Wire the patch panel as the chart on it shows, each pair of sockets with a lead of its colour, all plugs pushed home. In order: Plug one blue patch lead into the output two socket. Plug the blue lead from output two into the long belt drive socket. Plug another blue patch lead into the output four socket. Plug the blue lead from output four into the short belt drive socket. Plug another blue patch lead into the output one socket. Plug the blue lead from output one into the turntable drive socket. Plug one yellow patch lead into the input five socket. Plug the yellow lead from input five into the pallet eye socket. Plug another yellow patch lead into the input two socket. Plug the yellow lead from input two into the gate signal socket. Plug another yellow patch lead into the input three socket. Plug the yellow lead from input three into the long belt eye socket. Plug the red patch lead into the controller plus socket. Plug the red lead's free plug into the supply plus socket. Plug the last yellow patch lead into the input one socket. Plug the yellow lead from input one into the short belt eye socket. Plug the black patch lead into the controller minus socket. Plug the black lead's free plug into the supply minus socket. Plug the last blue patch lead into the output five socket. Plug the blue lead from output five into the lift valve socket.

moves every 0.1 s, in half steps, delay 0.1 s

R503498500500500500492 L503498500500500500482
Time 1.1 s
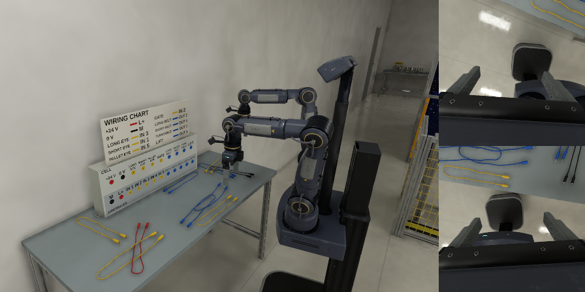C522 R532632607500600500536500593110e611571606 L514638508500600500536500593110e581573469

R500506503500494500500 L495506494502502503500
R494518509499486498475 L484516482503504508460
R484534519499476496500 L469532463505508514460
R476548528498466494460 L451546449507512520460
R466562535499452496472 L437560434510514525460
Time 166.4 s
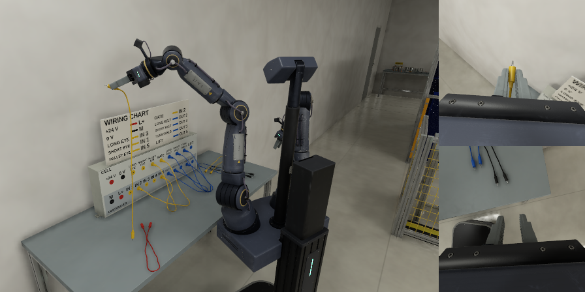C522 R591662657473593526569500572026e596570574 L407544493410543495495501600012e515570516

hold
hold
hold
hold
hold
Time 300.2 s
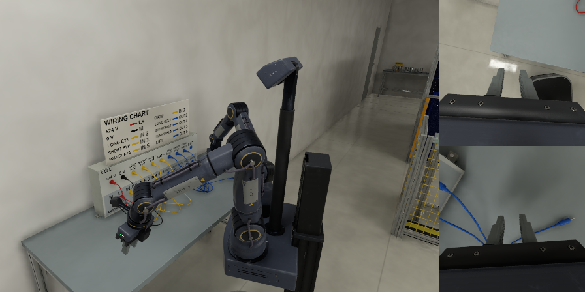C522 R497701670501594534600500497025e523591601 L429662428467593517546500589026e519573427

R553508483508560498500
R551510484516558495500
R550506487523558491500
R550504487524556486500
R552504486527554482500
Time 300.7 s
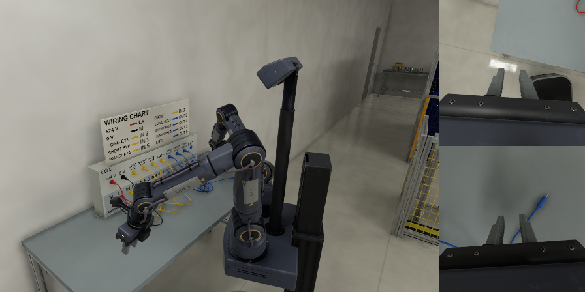C522 R510703667526588541585500447025e506595591 L429662428467593517546500589026e519573427

R549504485526552481500
R546506487523548480500
R545512490519542480500
R541520495513534483500
R537524500507522489500
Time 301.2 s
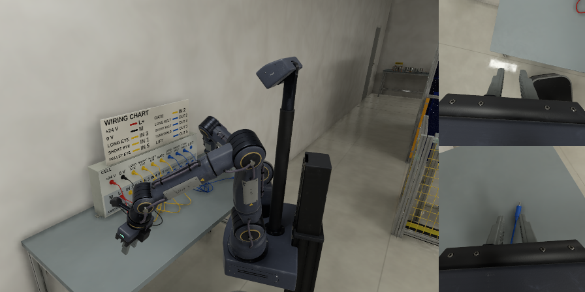C522 R522706664556573539557500418025e487611583 L429662428467593517546500589026e519573427

R525524504503512494500
R516518504
R508512502
R504506500
hold
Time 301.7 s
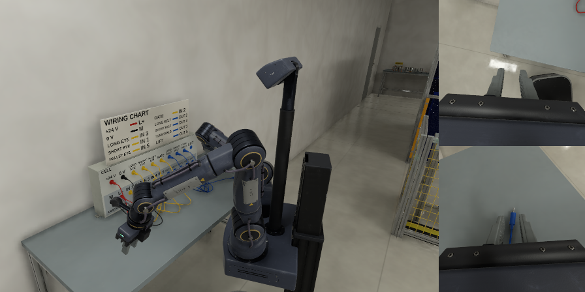C522 R525711665560571537553500415025e485616586 L429662428467593517546500589026e519573427

hold
hold
R504510502
R507524505
R508538507500498500500
R508544507
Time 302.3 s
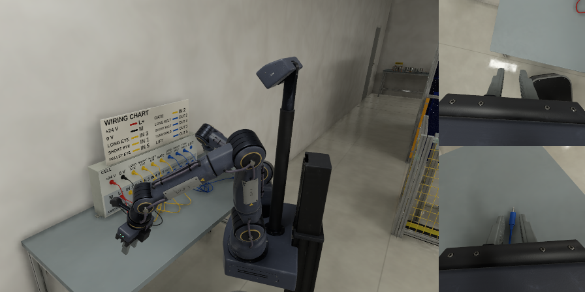C522 R526715666560571537553500415025e484620587 L429662428467593517546500589026e519573427

R506536503
R503526501
R500512500
hold
hold
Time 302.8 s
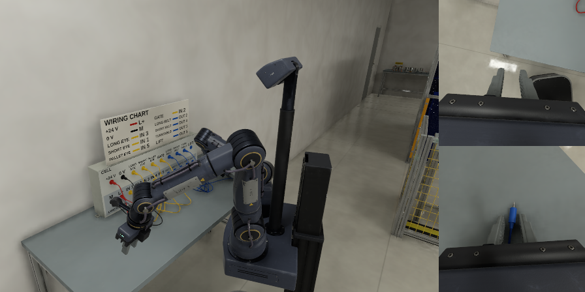C522 R527721666560571538554500416025e483625589 L429662428467593517546500589026e519573427

R502498499500500500474
hold
hold
hold
hold
hold
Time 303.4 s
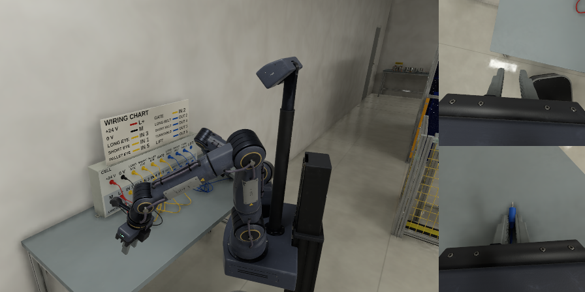C522 R527721666560571538554500416011e483625589 L429662428467593517546500589026e519573427

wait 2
R502480499
R502458499500498500500
R499430498500490500500
R495412496500478500500
R490400494500464500500
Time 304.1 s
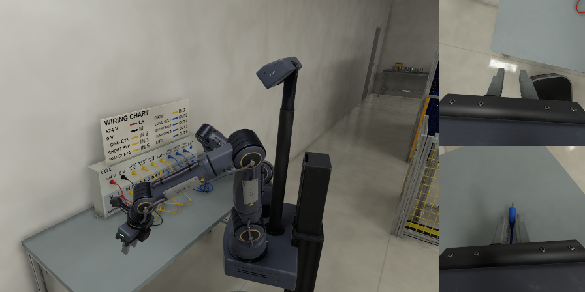C522 R527711666558571541558500418011e485618587 L429662428467593517546500589026e519573427

R486396492500452500500
R482394489500442500500
R480394489500438500500
R476400491502436499500
R472412491502436499500
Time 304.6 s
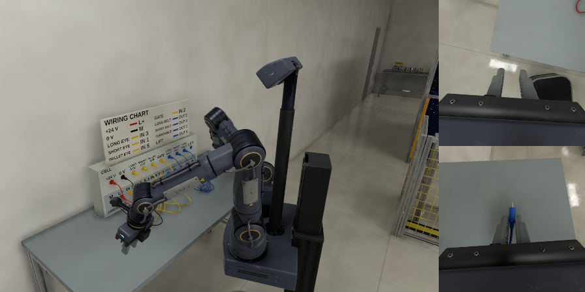C522 R521682664529571564591500459011e502588568 L429662428467593517546500589026e519573427

R463430496500436500500
R456448500500436500500
R446466506500434500500
R440484509501436502500
R435506515501438502500
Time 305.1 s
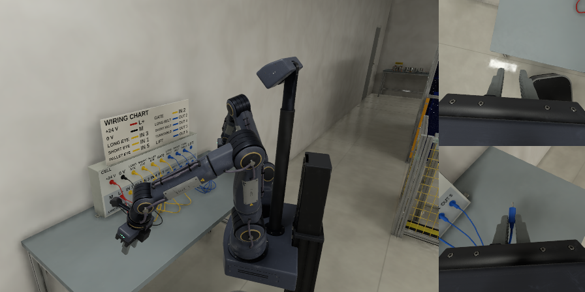C522 R510670663494571570600499510011e523575566 L429662428467593517546500589026e519573427

R428520516500438500500
R431528517500444500500e544512576
R434530517501448502500e506522566
R431536517499448503500e471532558
R422536522498448501500e452542557
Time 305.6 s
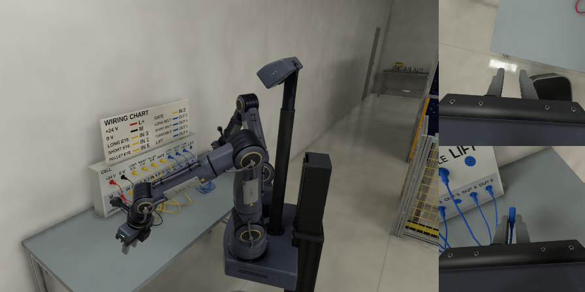C522 R490677668457570556579499562011e532578585 L429662428467593517546500589026e519574427

R418532526498454501500
R419520535498464501500
R429506536500476500500
R448496530
R465492520500496500500
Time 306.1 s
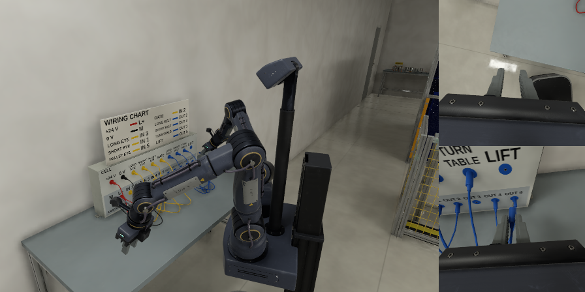C522 R471682676443571541558500581011e519589595 L429662429467593517546500589026e519574427

R482492513
R492494507
R498496504
hold
hold
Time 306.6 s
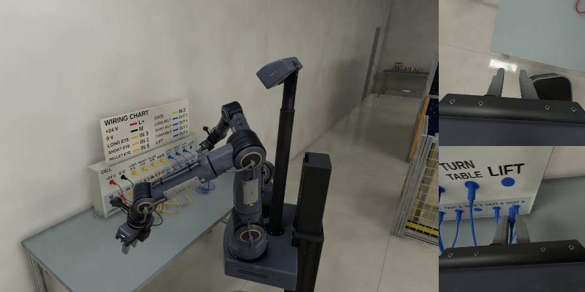C522 R468681678443571541558500581011e517590595 L429662428467593517546500589026e519574427

hold
R493490504
R483480507
R475478512
R474482515
R478490515
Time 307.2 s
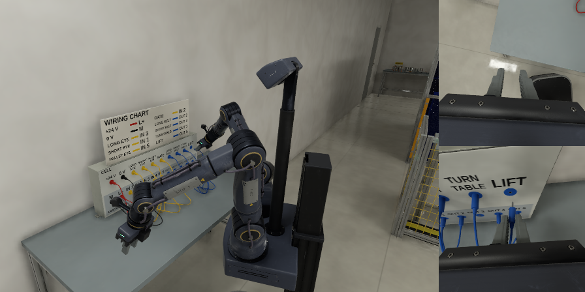C522 R464677681443571541558500581011e514592594 L429662428467593517546500589026e519574427

R480494514
R485496511501500502500
R489496509
R484494512
R477496513
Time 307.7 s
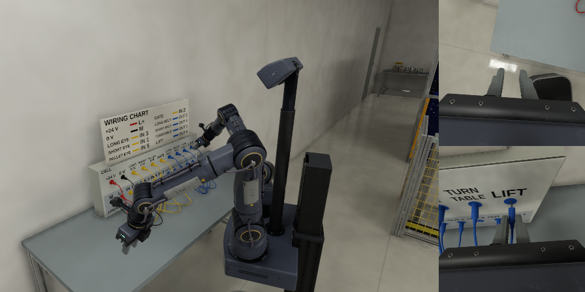C522 R462677683444572541558500581011e511594595 L430662428466593517546500589026e519574427

R471496514
R467496519504500507500
R467496519
R467496519504500507500
R468494516505498509500
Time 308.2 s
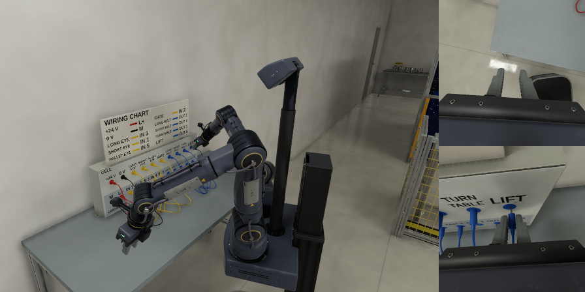C522 R459677685444572541559500581012e509596596 L430662428466593517546500589026e519574427

R468496516
R472494512
R477494509506500506500
hold
hold
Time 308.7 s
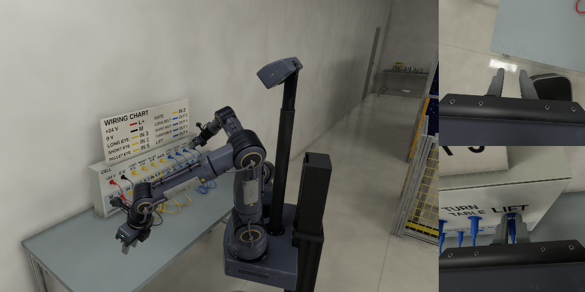C522 R456677687442570542558500581011e508597597 L429662428467593517546500589026e519574427

R501496497
R512496489
R528498481
R550500471498502501500
R572504477498508501500
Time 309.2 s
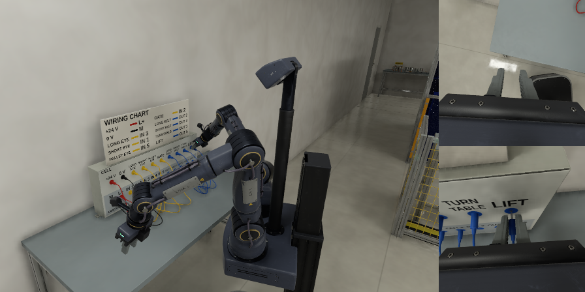C522 R461677684441568543559500581011e513593596 L429662429467593517546500589026e519574427

R587516487498514497500
R604532493498518497500
R614542494498522497500
R607560498497522499500
R596580502497522499500e492526530
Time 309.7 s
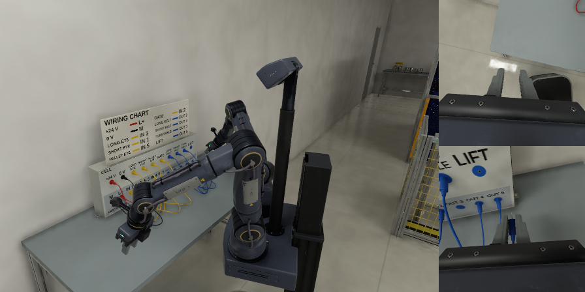C522 R486686682450570551571500570011e523589598 L429662428467593517546500589026e519574427

R577598506499522498500e463550540
R563604510501520497500e451566542
R552600509500518500500e451574542
R539586508500514500500
R525568504
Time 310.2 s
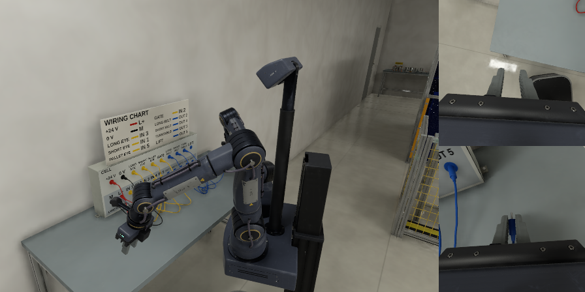C522 R502711684459571558582500558011e512605608 L429662429467593517546500589026e519574427

R512552500
R503538498
R502526499500500500514
R500512500
hold
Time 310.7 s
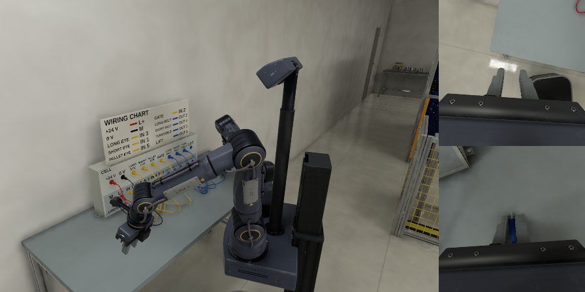C522 R503720684460571558582500557011e509613612 L429662429467593517546500589026e519574427

hold
hold
hold
hold
hold
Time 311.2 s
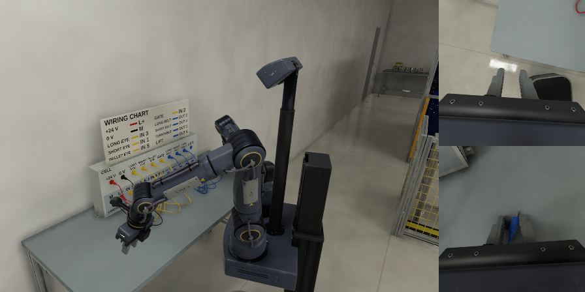C522 R503721684460571558582500557025e509613612 L429662428467593517546500589026e519574427

R502496496
R505486493
R510474485
R514464480
R515460478e511464480
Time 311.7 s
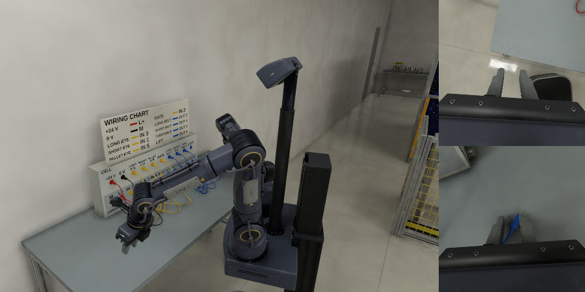C522 R504717682460571558582500557025e511609610 L429662429467593517546500589026e519574427

R513466483
R509476488
R507486492
R506490494
hold
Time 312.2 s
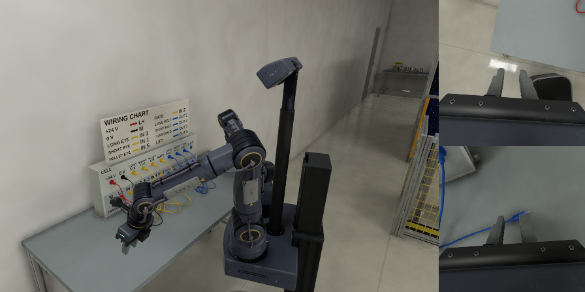C522 R506711679460571558582500557025e513603607 L429662428467593517546500589026e519574427

hold
hold
R501500502501510502500
R500500504501518502500
R500502507500530500500
R502504511500540500500
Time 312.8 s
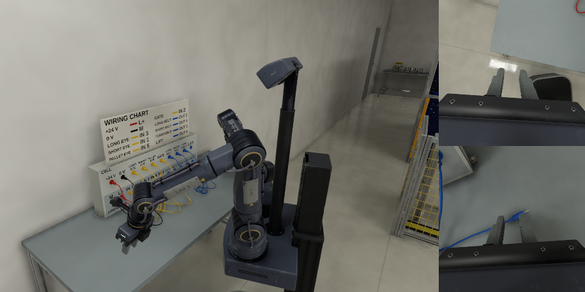C522 R506711679463570561586500552025e511603606 L429662428467593517546500589026e519574427

R501504513500550500500
R502506515500556500500
R501506513500560500500
R503506512500562500500
R502506511500560500500
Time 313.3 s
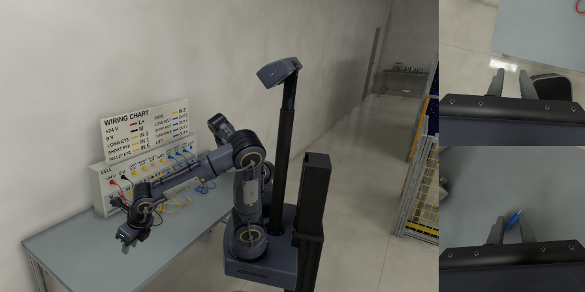C522 R507713683493571570600500510025e498609597 L429662428467593517546500589026e519574427

R503506510502554499500
R501506506502544499500
R500508504500534500500
R501518502500522500500
R504526502500512500500
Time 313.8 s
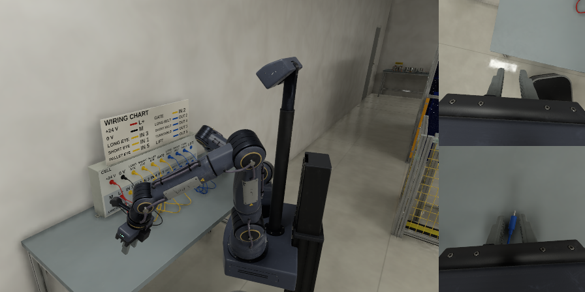C522 R506715685525571566593501464025e483624588 L429662428467593517546500589026e519574427

R503530501
R502524499500502500474
R502514499
hold
hold
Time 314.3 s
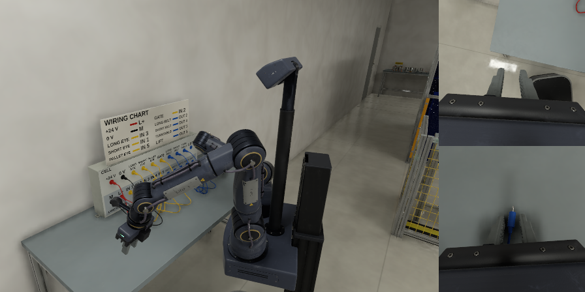C522 R507721686528571565592500461023e481629588 L429662428467593517546500589026e519574427

hold
hold
hold
hold
R502480499
R502458496500496500500
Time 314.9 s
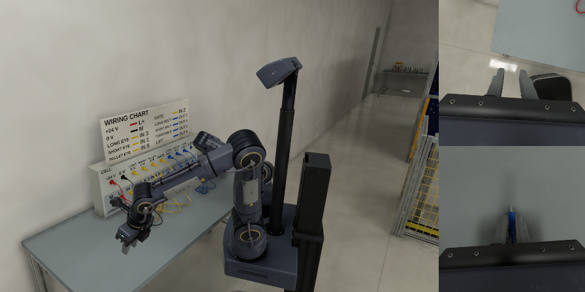C522 R507721686528571565592500461011e482629589 L429662428467593517546500589026e519574427

R505438488500488500500
R509430479500478500500
R514436464500466500500
R514448453500454500500
R512454445500446500500e568406493
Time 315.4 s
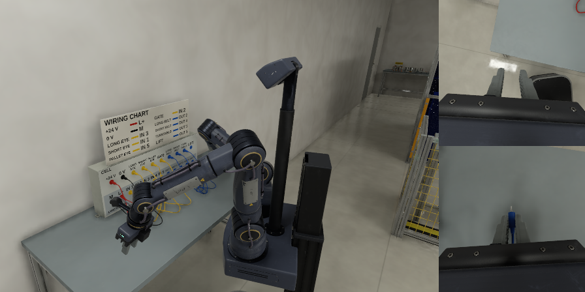C522 R509705679511571570599500484011e491607585 L429662428467593517546500589026e519574427

R508452442500440500500
R494452446500436500500
R477452456500434500500
R457452469498434501500
R444452484498436501500e623448526
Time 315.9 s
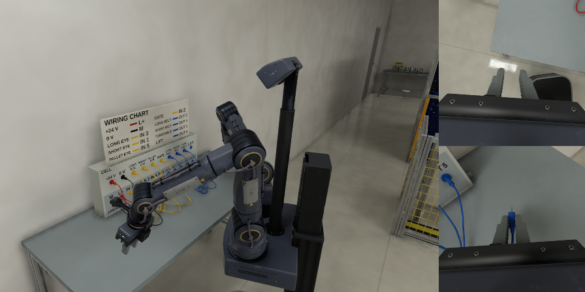C522 R504693666472571565592500539011e517585587 L429662428467593517546500589026e519574427

R435454496501440502500e607468526
R428456502501444502500e597484532
R418458515500450500500
R410462531502458499500
R408476541500470500500
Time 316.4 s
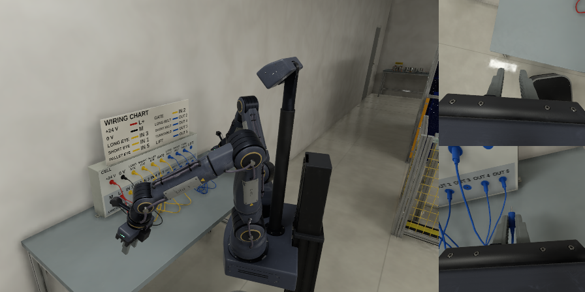C522 R484682669446570546564500577011e535582594 L429662428467593517546500589026e519574427

R417488543500484500500
R435494540500494500500
R459496528
R476496518
R487498510
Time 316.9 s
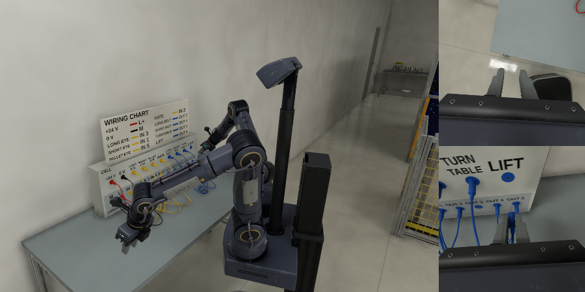C522 R469681677442571541558500581011e524588598 L429662429467593517546500589026e519574427

R494498506
hold
hold
hold
R495490503
R484480509
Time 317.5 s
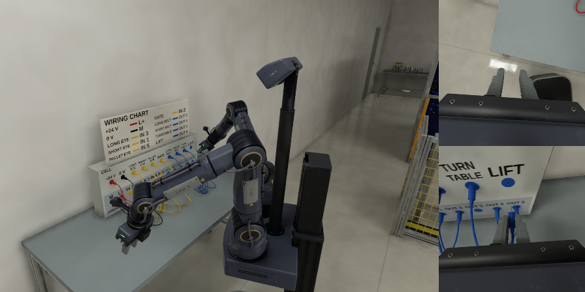C522 R468681678442571541559500581011e523589598 L429662428467593517546500589026e519574427

R478478515
R477482516
R478488515
R480492514
R484496512
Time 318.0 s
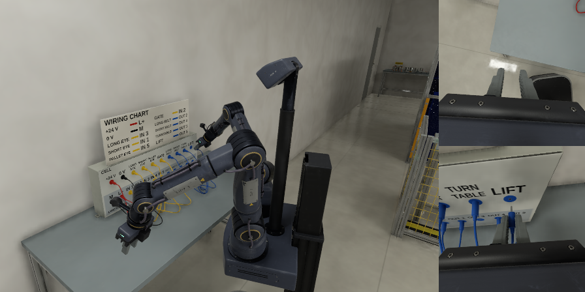C522 R462677683443571541558500581011e518591597 L429662428467593517546500589026e519574427

R489498509
R491498508
R491498508
R489496509503498501500
R486496512
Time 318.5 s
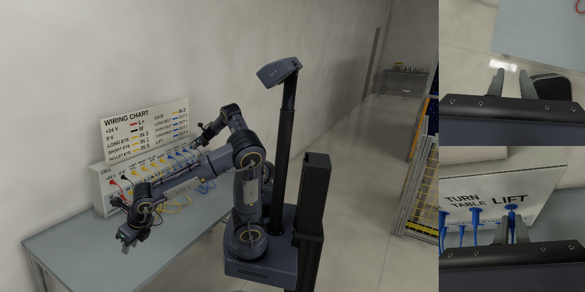C522 R459677684442571541558500582011e515594598 L429662428467593517546500589026e519574427

R485496513
R486496512503502505500
R483496514
R481496515
hold
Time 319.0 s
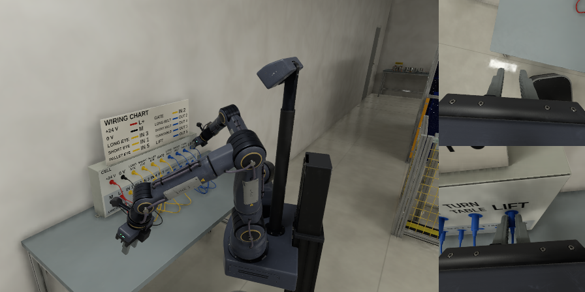C522 R457677686442570541558500582011e513595599 L430662428467593517546500589026e519574427

R486496512505502504500
hold
hold
R492496507
R499498503505500504514
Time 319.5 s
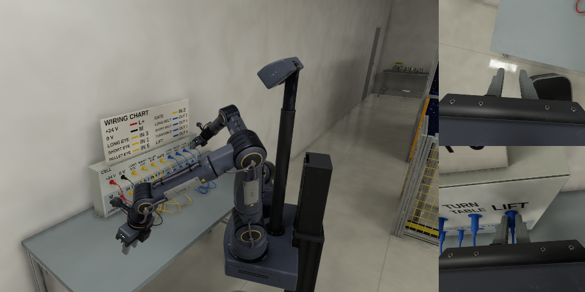C522 R457677686442570542558500581011e513595599 L430662428467593517546500589026e519574427

R498498501
R498498501
hold
hold
hold
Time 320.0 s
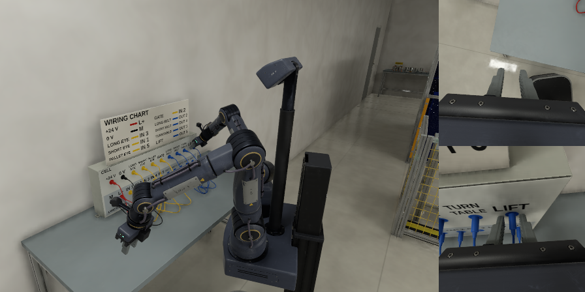C522 R456677686441569542558500581025e514595599 L429662429467593517546500589026e519574427

R505494497
R514484492
R525470483
R544456468
R562450451
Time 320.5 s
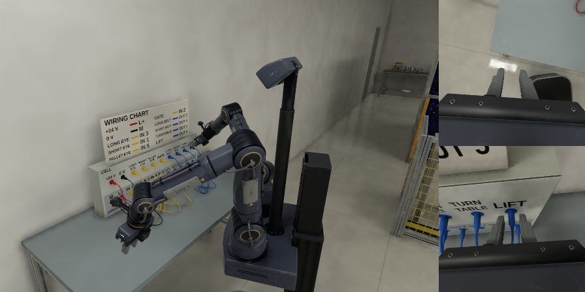C522 R461672683441568543558500581025e519589596 L429662429467593517546500589026e519574427

R574446428502500503500
R574450409504500507500
R571456395506500510500
R564462391506500510500
R556468401506500510500
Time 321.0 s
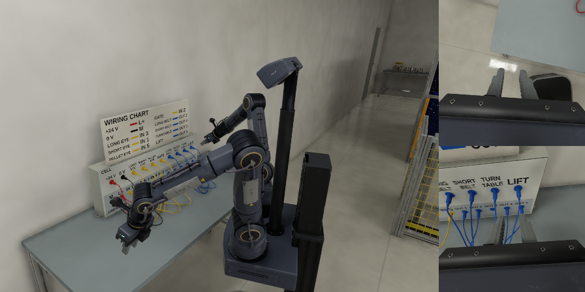C522 R479659660437562546559500581025e551574583 L429662428467593517546500589026e519574427

R544474417505498509500
R532482440505498504500
R520488459504500502500
R511494475501500502500
R508498486
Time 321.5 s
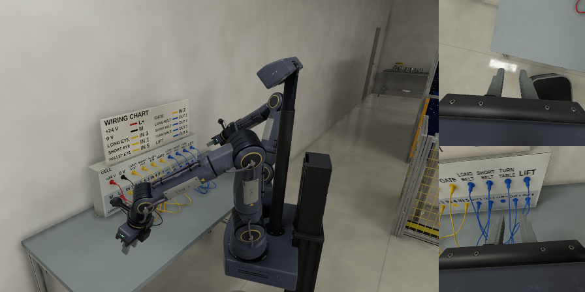C522 R486655646434558548558500581025e574575577 L429662428467593517546500589026e519574427

hold
R503500498501500502500
Re497498499
hold
hold
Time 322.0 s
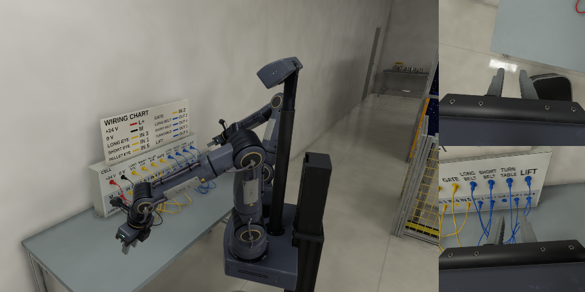C522 R487655645433557548558500581025e575575577 L429662428467593517546500589026e519573427

R500498500
hold
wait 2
R501498502
hold
hold
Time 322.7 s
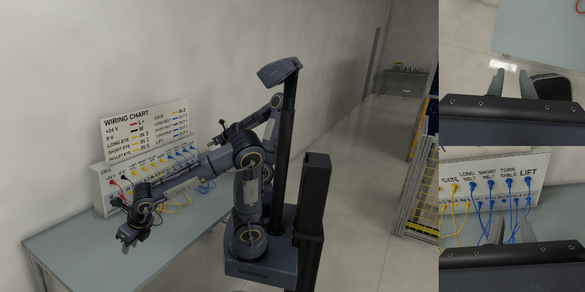C522 R487655645433557548558500581025e574575577 L429662428467593517546500589026e519574427

hold
hold
hold
hold
hold
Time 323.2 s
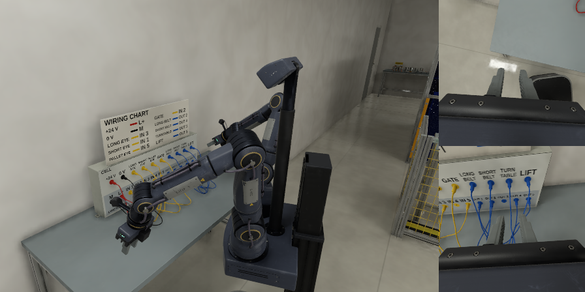C522 R487655645433557548558500581025e574575577 L429662428467593517546500589026e519574427

hold
hold
hold
hold
hold
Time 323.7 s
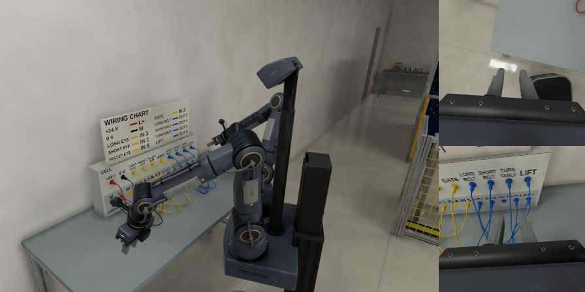C522 R487655645433557548558500581025e574575577 L429662428467593517546500589026e519574427

done
